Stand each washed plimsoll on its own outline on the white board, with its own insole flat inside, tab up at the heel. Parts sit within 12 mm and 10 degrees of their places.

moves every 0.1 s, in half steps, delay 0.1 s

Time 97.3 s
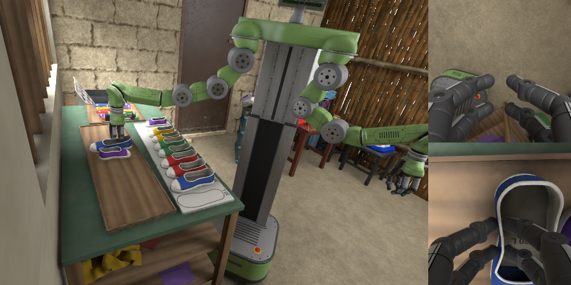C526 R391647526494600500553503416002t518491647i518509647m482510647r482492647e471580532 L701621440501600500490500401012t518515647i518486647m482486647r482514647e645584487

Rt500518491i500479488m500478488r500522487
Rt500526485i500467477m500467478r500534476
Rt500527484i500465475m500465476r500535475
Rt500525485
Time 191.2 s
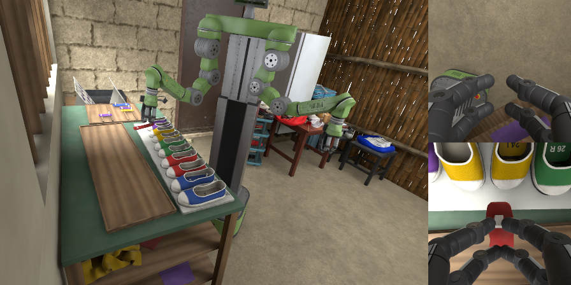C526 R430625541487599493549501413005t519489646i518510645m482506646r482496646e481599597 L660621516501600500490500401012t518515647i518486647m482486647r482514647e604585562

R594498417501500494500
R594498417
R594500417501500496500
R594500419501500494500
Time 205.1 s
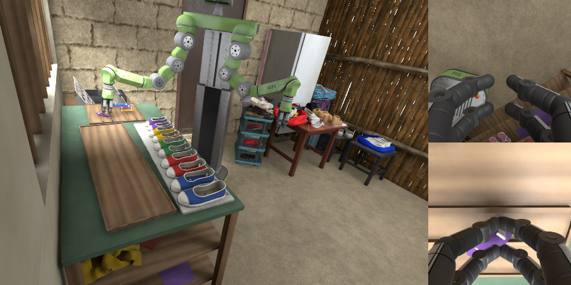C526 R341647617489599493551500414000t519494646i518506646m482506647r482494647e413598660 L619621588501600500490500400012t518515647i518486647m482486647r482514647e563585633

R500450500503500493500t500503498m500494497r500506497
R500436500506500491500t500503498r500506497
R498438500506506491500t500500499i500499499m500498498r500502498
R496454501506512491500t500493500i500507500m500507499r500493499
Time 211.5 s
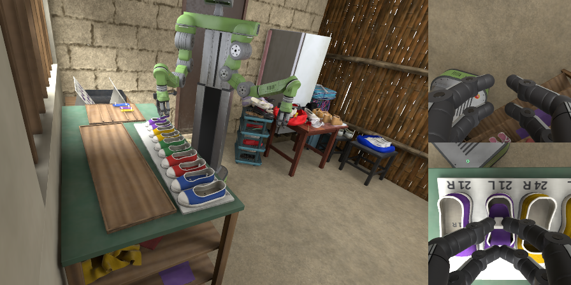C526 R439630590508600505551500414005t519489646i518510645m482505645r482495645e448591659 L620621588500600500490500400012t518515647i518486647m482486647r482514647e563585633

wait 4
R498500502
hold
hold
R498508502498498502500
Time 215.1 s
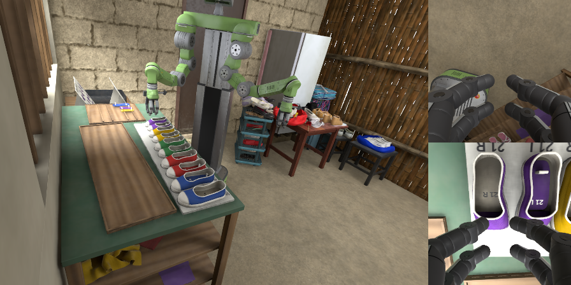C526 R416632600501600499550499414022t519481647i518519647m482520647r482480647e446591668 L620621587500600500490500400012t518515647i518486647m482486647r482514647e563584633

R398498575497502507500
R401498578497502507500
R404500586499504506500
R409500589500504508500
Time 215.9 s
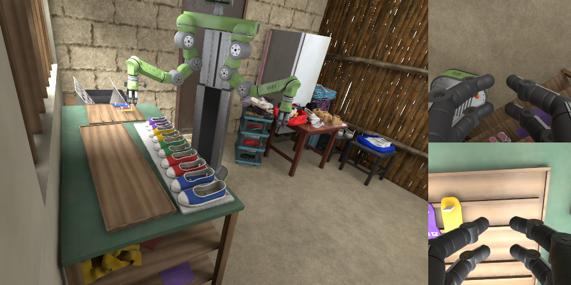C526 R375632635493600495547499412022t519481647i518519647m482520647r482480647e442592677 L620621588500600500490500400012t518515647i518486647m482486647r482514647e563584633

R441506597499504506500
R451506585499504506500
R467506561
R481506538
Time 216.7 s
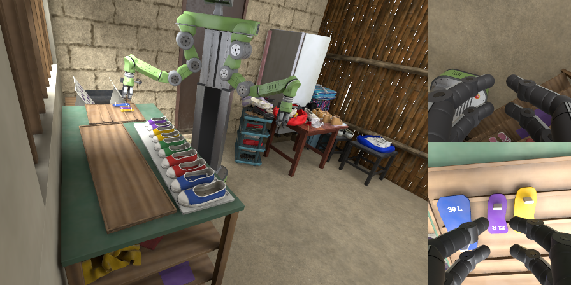C526 R360634660488599494545500411022t519481647i518519647m482520647r482480647e440593681 L620621588500600500490500400012t518515647i518486647m482486647r482514647e563585633

R500502502e498512500
R498514502e498516500
R496528503500502500500e500514500
R494538503
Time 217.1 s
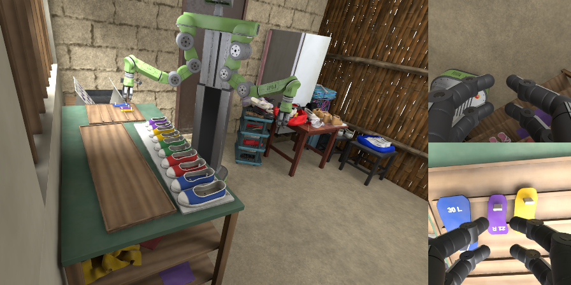C526 R360636660488599494545500411022t519481647i518519647m482520647r482480647e439595681 L620621588500600500490500400012t518515647i518486647m482486647r482514647e563585633

R494546503
R498542502
R500532502t500504500i500497500m500497500r500503500
R500522500t500506500i500495500m500495500r500505500
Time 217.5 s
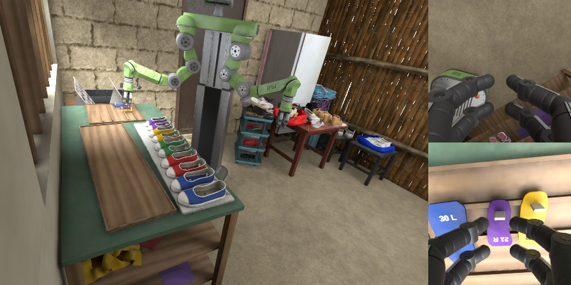C526 R359645661488599494544500410022t519481647i518519647m482520647r482480647e440599681 L619621588500600500490500400012t518515647i518486647m482486647r482514647e563585633

R500512500t500506500i500495500m500495500r500505500
R500504502t500506500i500495500m500495500r500505500
Rt500506500i500494500m500495500r500505500
R500500502t500501500i500499500m500495500r500505500
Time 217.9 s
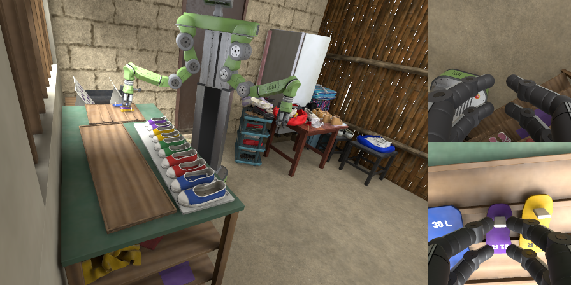C526 R359648660488599494544500410012t519487647i518515647m482515647r482485647e440599681 L620621588500600500490500400012t518515647i518486647m482486647r482514647e563585633

Rt500500499m500494500r500506500
Rm500494500r500506500
Ri500499499m500494500r500506500
Rt500506498i500492497m500495497r500505497
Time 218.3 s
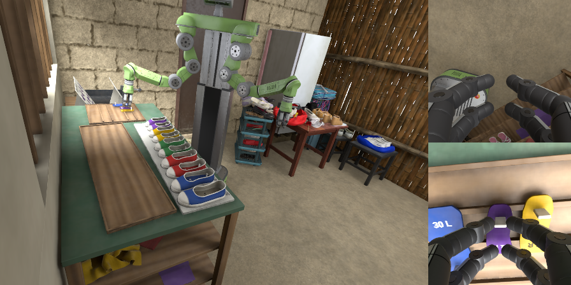C526 R359648661487599494544500410012t519487647i518515647m482508647r482492647e441599681 L620621588500600500490500400012t518515647i518486647m482486647r482514647e563585633

Rt500512495i500484493m500488493r500512493
Rt500517492i500476489m500481488r500519488
Rt500517492i500475488m500480488r500520488
Rm500481489r500519489
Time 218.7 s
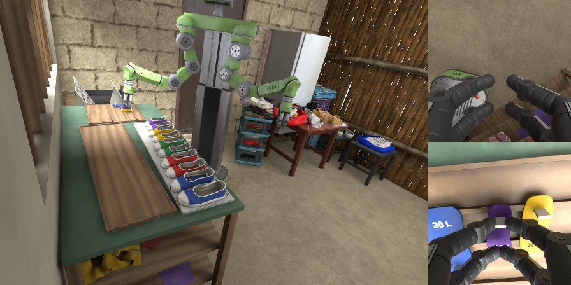C526 R359648661487599494544500410008t519490646i518513646m482505645r482495645e441599681 L620621588500600500490500400012t518515647i518486647m482486647r482514647e563585633

Ri500477489
R500496502
R500480502
R500460500
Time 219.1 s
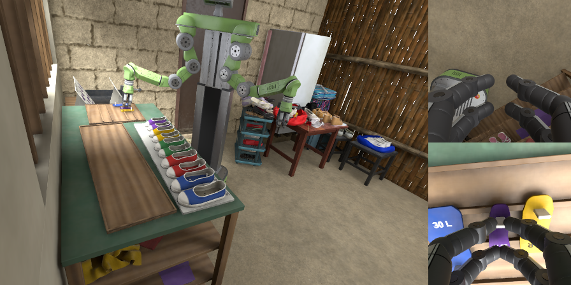C526 R359647661487599494544500410005t519491646i518512646m482505645r482495645e440599681 L619621588500600500490500400012t518515647i518486647m482486647r482514647e563585633

R500434500
R500416500
R504424489
R511446473502500498500
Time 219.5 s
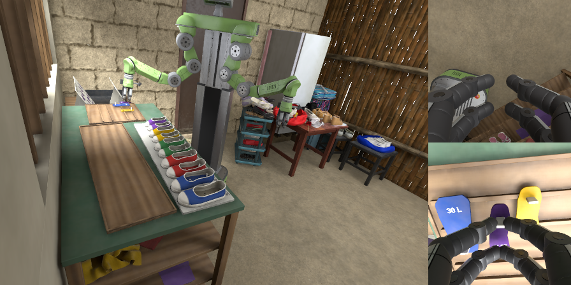C526 R359635660487599494544500410005t519491646i518512646m482505645r482495645e439595681 L619621588501600500490500400012t518515647i518486647m482486647r482514647e563585633

R521474449503500493500
R530490425503498493500
R545498408503498493500
R558500399502498491500
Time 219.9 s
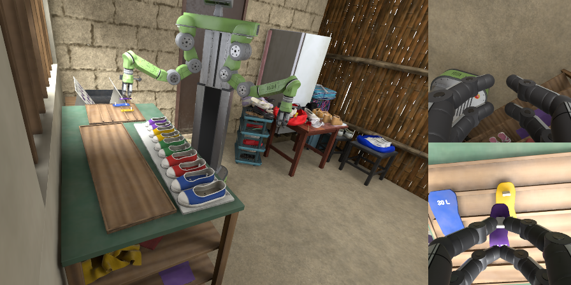C526 R363627650490599496544501410005t519491646i518512646m482505645r482495645e437591678 L620621588501600500490500400012t518515647i518486647m482486647r482514647e563585633

R569500401502498491500
R578500406502498491500
R588500416502498491500e515486485 Le500502500
R596498425502498491500
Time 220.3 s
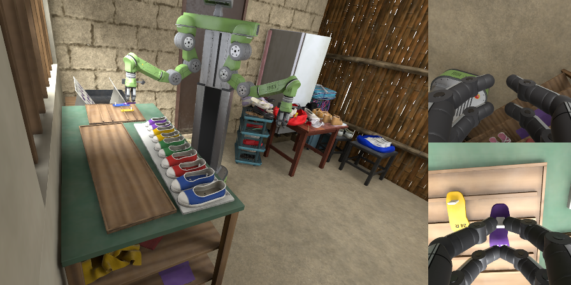C526 R378628629495600499545501411005t519491646i518512646m482505645r482495645e438590673 L619621588501600500490500400012t518515647i518486647m482486647r482514647e563585633

R604500437502498491500
R610504446502498489500
R614504458502498489500
R614504468502498489500
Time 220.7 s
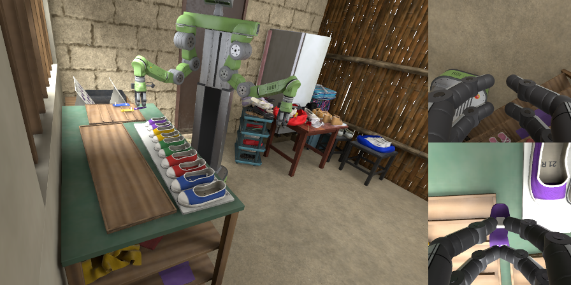C526 R403628612502600502547501412005t519491646i518512646m482505645r482495645e445589671 L620621588501600500490500400012t518515647i518486647m482486647r482514647e563585633

R606504480502498491500
R593506488502498491500
R566504495
R539504501501500496500
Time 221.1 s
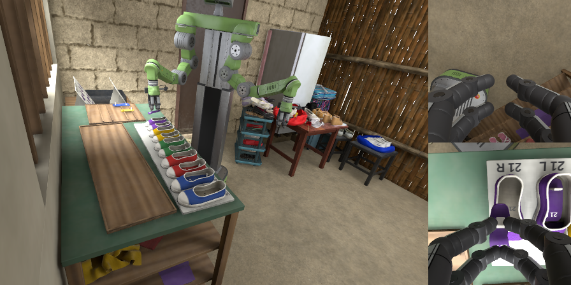C526 R423629608506600504548501412005t519491646i518512646m482505645r482495645e448589673 L620621588500600500490500400012t518515647i518486647m482486647r482514647e563585633

R516502501
R504502501
hold
hold
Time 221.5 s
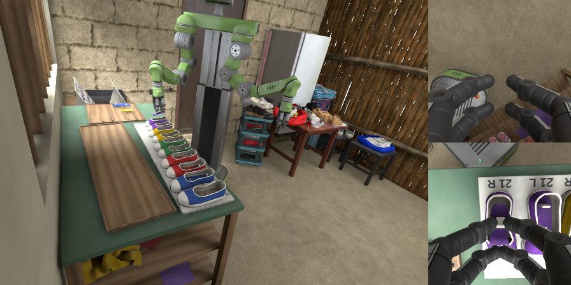C526 R428629608508600505548501412005t519491646i518512646m482505645r482495645e449590674 L620621588500600500490500400012t518515647i518486647m482486647r482514647e563585633

R497508505499500496500
R497518505
R499526504500498498500e501510504
R498532502e501506506
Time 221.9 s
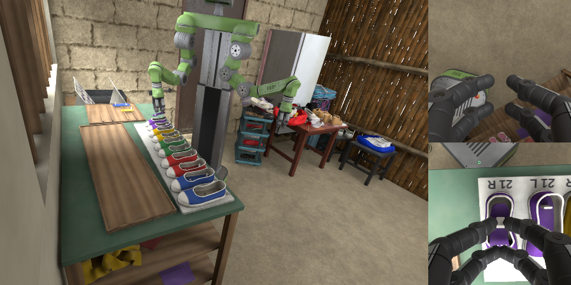C526 R428632608510599505548500412005t519491646i518512646m482505645r482495645e449591674 L620621588500600500490500400012t518515647i518486647m482486647r482514647e563585633

R498534502e501508506
R498532502500500498500e501508504
R500528502e501506504
R501524504498500502500t500511495i500483493m500485493r500515493
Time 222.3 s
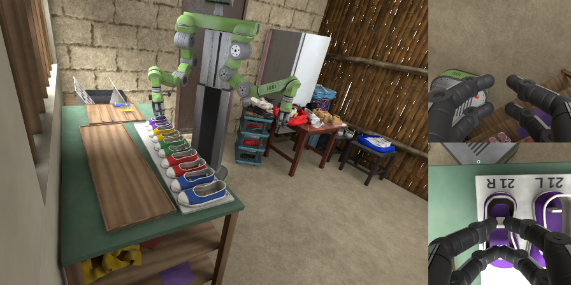C526 R428639608511599506549500413005t519491646i518512646m482505645r482495645e449593675 L620621588500600500490500400012t518515647i518486647m482486647r482514647e563585633

R501516504497500507500t500504499i500494498m500495498r500505498
R503510504494500509500t500499500i500501500m500501500r500499500
R503504504495500507500t500499500i500501500
Rt500499499i500501499m500501499r500499499
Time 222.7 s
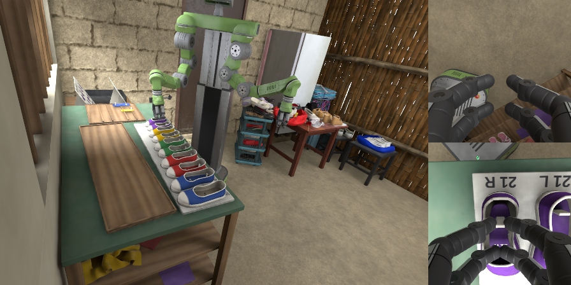C526 R428643608507600503549500413007t519490647i518513647m482506646r482494646e450595677 L620621588500600500490500400012t518515647i518486647m482486647r482514647e563585633

Rt500498499i500502499m500502499r500498499
Rt500496499i500504499m500506500r500494500
Rt500495500i500504500m500507501r500493501
Rt500497501m500506502r500494502
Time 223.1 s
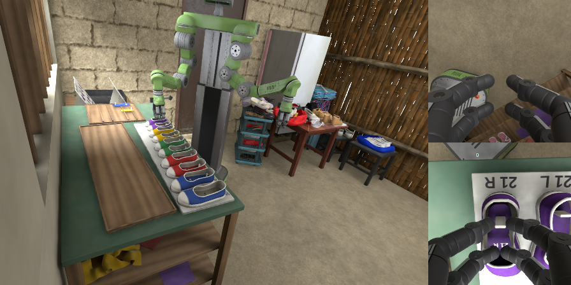C526 R429643608505600503549500413013t519487646i518516646m482509645r482491645e450595678 L620621588500600500490500400012t518515647i518486647m482486647r482514647e563585633

Ri500499501m500504501r500496501
hold
R498496502
R498478502498500502500m500501500r500499500
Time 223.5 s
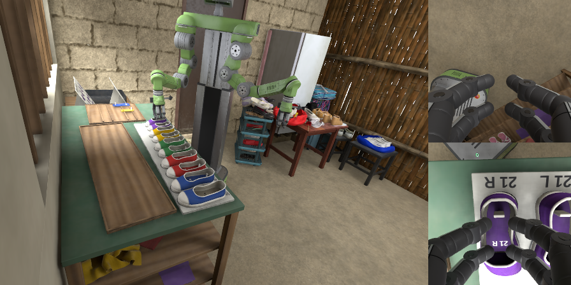C526 R429643608505600503549500413017t519484646i518517647m482515646r482485646e450595678 L620621588500600500490500400012t518515647i518486647m482486647r482514647e563585633

R496460503t500497500i500502500m500503500r500497500
R485450499498500502500i500503500m500504500r500496500
R469454496499500504500t500497500
R441470499497500505500
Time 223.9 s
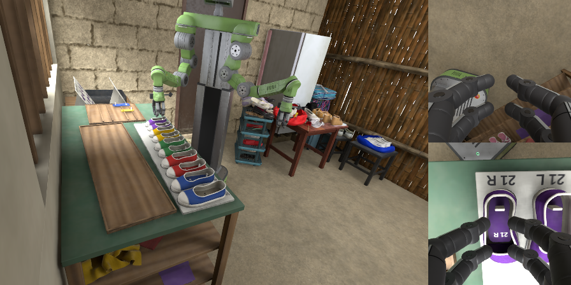C526 R426634608504600501549500413021t519481647i518518647m482518646r482482646e450591676 L620621588500600500490500400012t518515647i518486647m482486647r482514647e563585633

R416490506497500505500
R395498516499500504500
R383500529499498504500
R382500543497498505500
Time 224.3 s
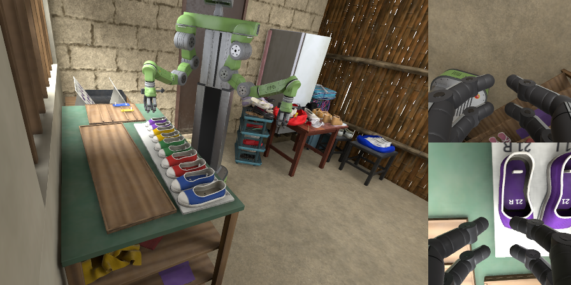C526 R407632610501600500549500413023t519480647i518519647m482519646r482481646e445590672 L620621588500600500490500400012t518515647i518486647m482486647r482514647e564585633

R387500556497500505500
R396502571497500507500e479494508
R406504583e487496515
R419504597499500506500e494500522
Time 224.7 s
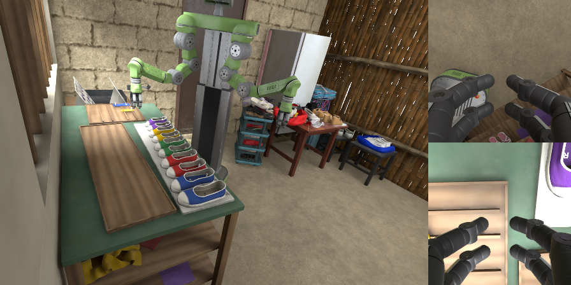C526 R386632620499600498550499413023t519480647i518519647m482519646r482481646e441589673 L619621588500600500490500400012t518515647i518486647m482486647r482514647e563585633

R431506605499498506500e501502524
R446506602e505502524
R460506591499500504500e506502521
R476506566
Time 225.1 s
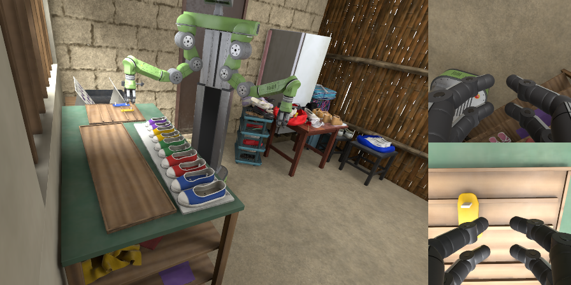C526 R370633643496600496550499414023t519480647i518519647m482519646r482481646e440589678 L620621588500600500490500400012t518515647i518486647m482486647r482514647e563585633

R488506541
R496504519
hold
hold
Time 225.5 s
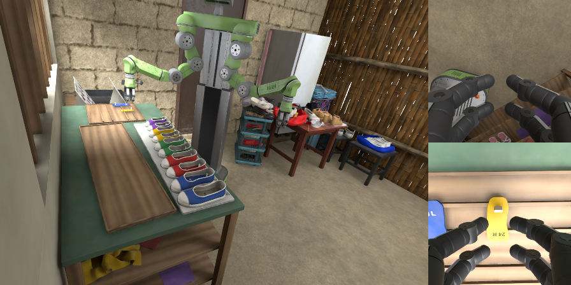C526 R367634651495600496550499414023t519480647i518519647m482519646r482481646e441589680 L620621588500600500490500400012t518515647i518486647m482486647r482514647e563585633

hold
hold
hold
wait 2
R498514500
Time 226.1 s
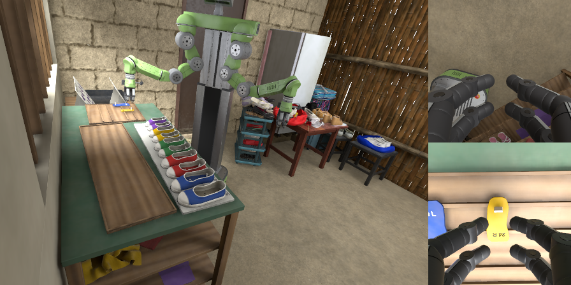C526 R367634651495600496550500413023t519480647i518519647m482519646r482481646e441589680 L620621588500600500490500400012t518515647i518486647m482486647r482514647e563585633

R496528501500502502500
R494542501
R494548501
R496542501
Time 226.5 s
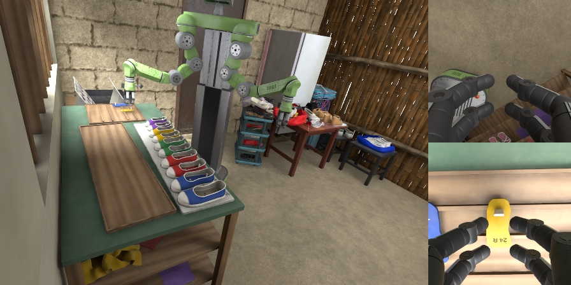C526 R366643650494600497549500413023t519480647i518519647m482519646r482481646e441593680 L620621588500600500490500400012t518515647i518486647m482486647r482514647e563585633

R500532502t500503500i500497500m500498500r500502500
R500522502t500505500i500495500m500495500r500505500
R500512502t500505500i500495500
R500504502t500505500i500494500m500495500r500505500
